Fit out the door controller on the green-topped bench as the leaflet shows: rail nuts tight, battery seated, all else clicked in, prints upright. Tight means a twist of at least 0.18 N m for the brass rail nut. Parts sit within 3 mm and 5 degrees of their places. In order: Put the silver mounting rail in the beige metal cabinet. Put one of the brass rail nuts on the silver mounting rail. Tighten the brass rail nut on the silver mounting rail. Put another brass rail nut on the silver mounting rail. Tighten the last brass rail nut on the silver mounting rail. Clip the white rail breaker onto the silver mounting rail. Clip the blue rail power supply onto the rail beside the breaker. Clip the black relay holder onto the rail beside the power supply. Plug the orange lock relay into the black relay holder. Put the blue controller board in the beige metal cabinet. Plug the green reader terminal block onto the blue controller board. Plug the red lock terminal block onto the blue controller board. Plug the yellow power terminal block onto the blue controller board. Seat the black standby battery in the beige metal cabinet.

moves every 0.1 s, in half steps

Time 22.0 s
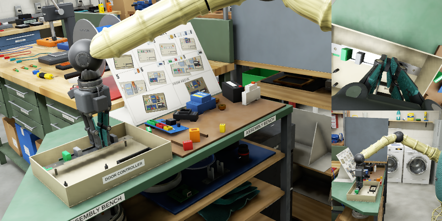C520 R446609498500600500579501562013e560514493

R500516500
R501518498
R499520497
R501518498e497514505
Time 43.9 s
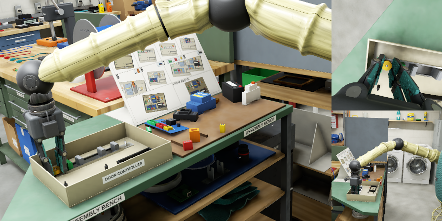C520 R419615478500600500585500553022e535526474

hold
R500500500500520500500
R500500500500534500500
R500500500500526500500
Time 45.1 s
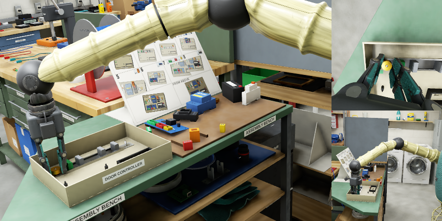C520 R419615477500600500591500542026e535525472

R495500492500446500500
R508500479500460500500
R520500468500484500500
R523498474
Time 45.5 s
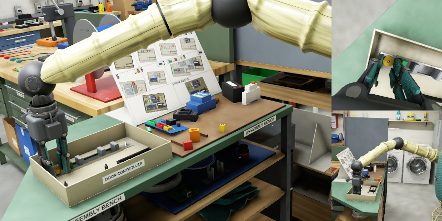C520 R421615474500600500578500562027e536524474

R514498492
R494500517498500499503
R480502537
R472502541
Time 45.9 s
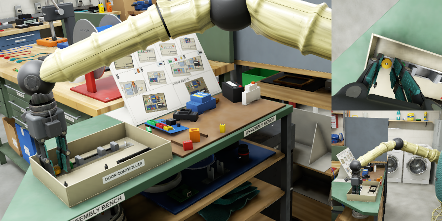C520 R419615478500600499578500563029e536526475

R471500539
R476500520
R486500500
R505500477
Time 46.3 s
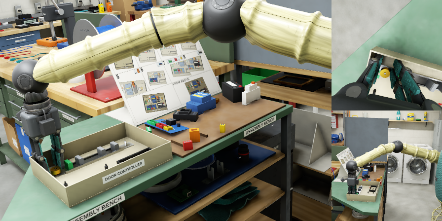C520 R415615481501600499578500562030e532531472

R522498464
R530498455e525466516
R531498458
R524500477
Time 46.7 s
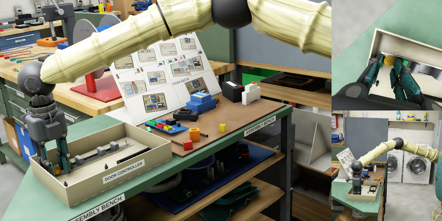C520 R421615474500600500578500562030e536525475

R514498497
R496500521
R481500535500496500500
R481502523500478500500
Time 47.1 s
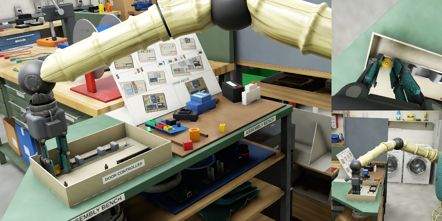C520 R419615477500600499576500565029e536526475

R489502507502462501471
R497500498502470501500
hold
R500498500500498500500
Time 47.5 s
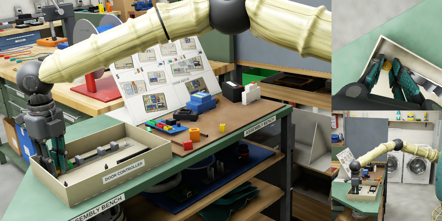C520 R419615477500600500564500577023e535528475

R500498500500502500500
R500498500500518500500
R500498500500532500500
R500498500500524500500
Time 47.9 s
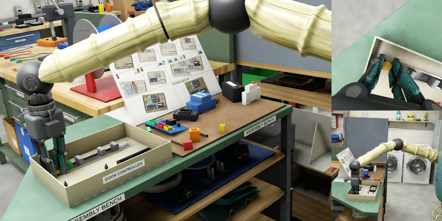C520 R419615477500600499575500567022e535527474

hold
R500498500500502500500
hold
R500498500500504500500
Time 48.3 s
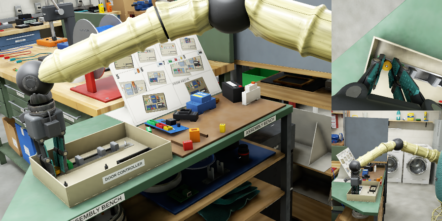C520 R419615477500600499576500565021e535527474

R500498500500518500500
R500498500500532500500
R500498500502524501500e500498500
hold
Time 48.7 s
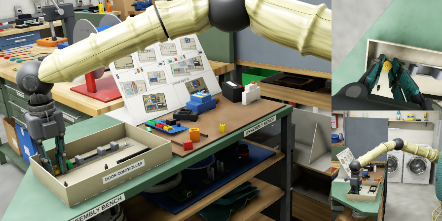C520 R419615477500600500585500553021e535526474

R500498500500502500500
hold
R500498500500504500500
R500498500500520500500
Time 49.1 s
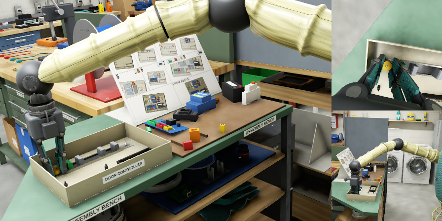C520 R419615477500600500586500550021e535527474

R500498500500532500500
R500498500500524500500
R500498500500510500500
hold
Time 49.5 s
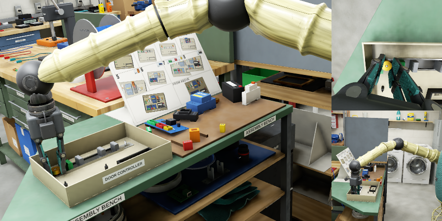C520 R419615477500600499592500538021e535526473

hold
R500498500500502500510
R500498500500502500505
hold
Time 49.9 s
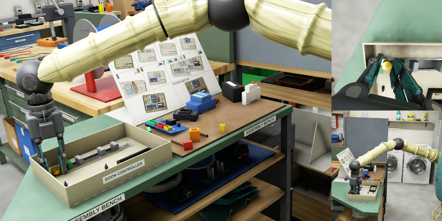C520 R418615477500600499593500538026e535526473

hold
R504500498500486500500
R509500494500460500500
R512500489500440500500
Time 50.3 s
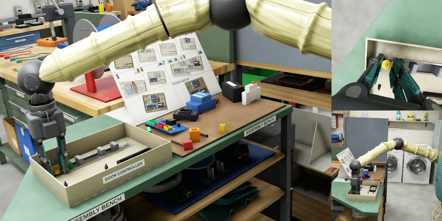C520 R419615477500600499584501555027e535525474

R515500488500434500500
R516500486500448500473
R508498495500476500500
hold
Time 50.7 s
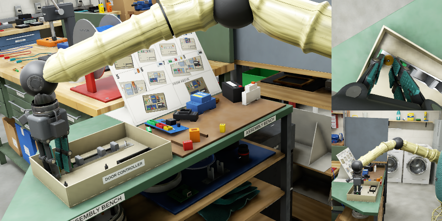C520 R421615475500600500564501577024e538525476

hold
R499500497500510500500
R498500496500528500500e494498494
R498500496500530500500
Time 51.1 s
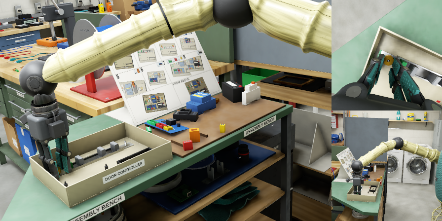C520 R421615475500600500572501569023e537525476

R499500497500518500500
hold
hold
R498500499500502500510
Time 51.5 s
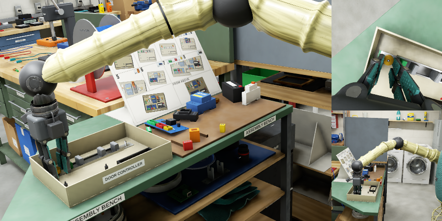C520 R421615475500600500575501566024e537524475

R498500499500502500505
hold
hold
R502500501
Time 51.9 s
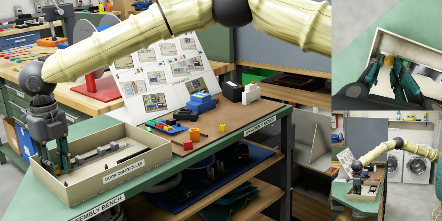C520 R421615474500600500575501566029e537524475

hold
hold
hold
R500470500
R505438503500502500500
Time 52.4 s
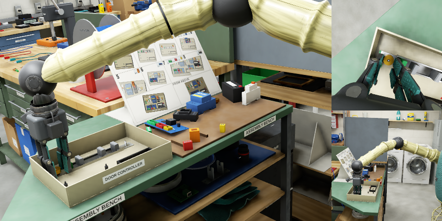C520 R421613475500600500575501566029e537523475

R524420522505512508500e545442519
R547426546510522518500
R571446572513532529500
R585470583511538535503
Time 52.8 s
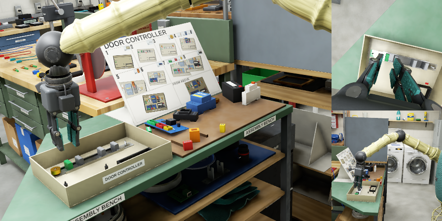C520 R430599484488599507584507554029e552506481

R592484590510542537500
R594488591508542533500e612422525
R593488589504540528500e600436517
R592490588500540523500e588446510
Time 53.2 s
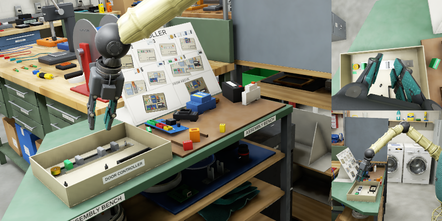C520 R450596503467592520592527527032e577489487

R592492590497540520500
R594496591495540516500
R595498590493540512500
R595498590491540506503
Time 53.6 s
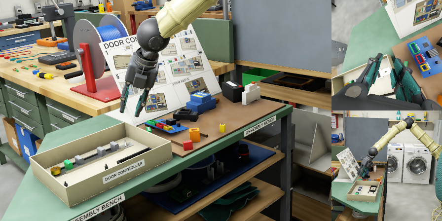C520 R471595523462589527592540497032e593480488

R595500590491540504500e561492519
R593502589487540502500
R595504590484540499500
R595504590482540498500
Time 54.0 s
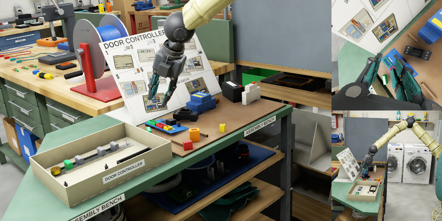C520 R489595540468590529586541470035e607480493

R595506590477540495500
R593508589475540491503e555538544
R593512589472540488500e544544544
R594514587470542484500e530546540
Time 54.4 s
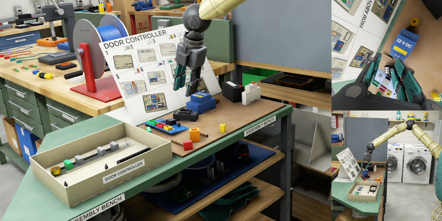C520 R509597559479596521574529440038e619488502

R594512584470542479500e511546535
R588514578472538478500
R565518559480528483500
R539522536489518488500
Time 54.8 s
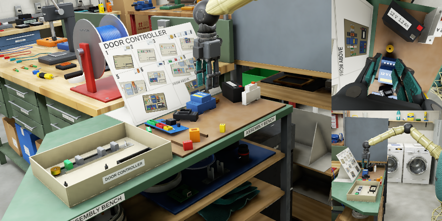C520 R530601578497600502554503416038e621497509

R518514516494510494500
hold
R498500499501500498500
R498500499
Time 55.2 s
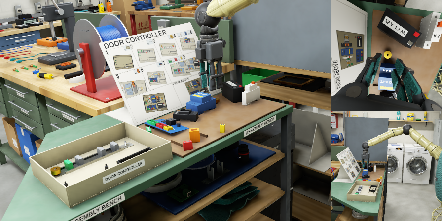C520 R533602580500600499550500413038e619499510

R500502500
R510516506
R520532510
R515542509
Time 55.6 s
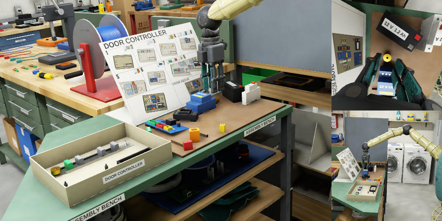C520 R535606581500600499550499413038e620501511

R507544504
R500538500
R499532497
R500518500
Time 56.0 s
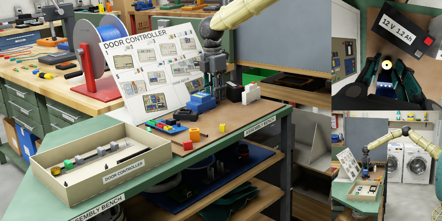C520 R536615582500600499550499413038e619504513

hold
hold
R499498497500500500462
hold
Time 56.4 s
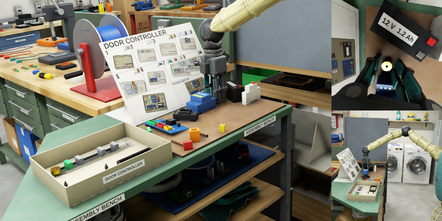C520 R536616582500600499550500413036e619505513

hold
hold
hold
hold
R499468497
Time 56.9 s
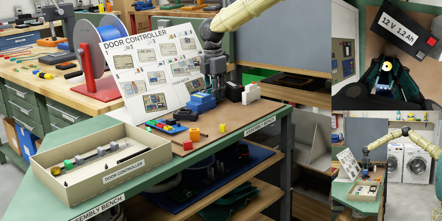C520 R536615582500600499550499413022e619505513

R496438495502502501500e516472486
R481412481510508506500e520450472
R461412464519516514500
R432436439529526525500
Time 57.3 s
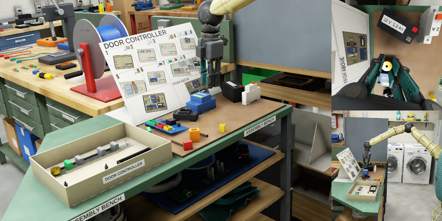C520 R530598577493599510542512410022e622494507

R413470420534534536500
R402488411529536537500
R405492410518536535500
R407494411507536530500
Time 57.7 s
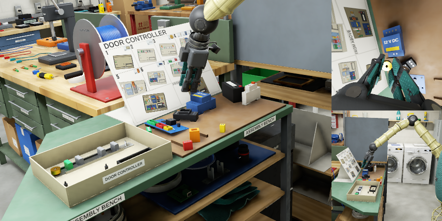C520 R510596559474591532510536407022e610475489

R405496410496534528500
R404500408486534522500e418480442
R404502408479534515500e426494456
R404502408474534508500e430508468
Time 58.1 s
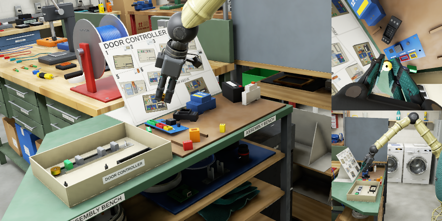C520 R489595539470590530480525405021e591469474

R404502408471536498500e431520478
R407504407463538487500
R407506407460538477500
R413522413461536471500
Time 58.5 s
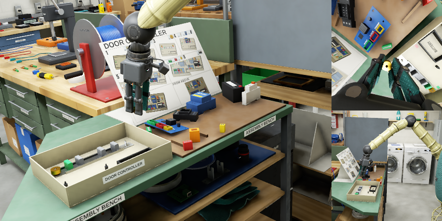C520 R469596519487598512455505411021e573476470

R422538421467532470500
R452554452478520482500
R483560482
R500548500497500501500
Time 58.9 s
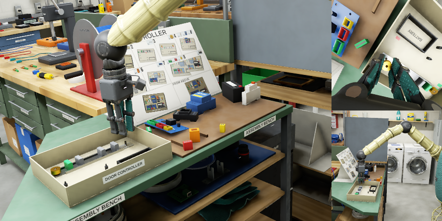C520 R461608511500600500445500417021e557489470

R503530502
R500514500
hold
hold
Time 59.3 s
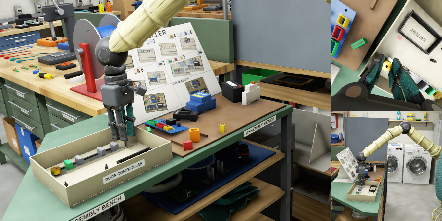C520 R461611511500600500445499416021e556491471

hold
hold
R503502499
R503506499
R503510499
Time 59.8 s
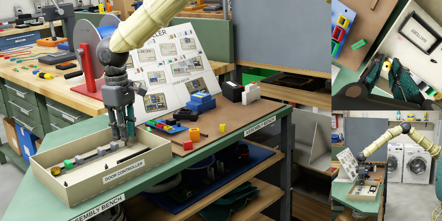C520 R461611511500600500445499416021e556491471

R500514500
R500516500
R500516500500506500500
R501508498500530500500
